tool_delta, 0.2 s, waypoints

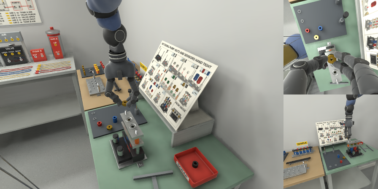R -80 375 559, 4 100 2, 99 -4 10, 15, tips 0 -19 176, 15 18 178, -15 18 178. Camera 1435, -1 53 85, 100 2 0

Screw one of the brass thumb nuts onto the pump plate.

R494501510499499484485t500514494i500489496m500489496
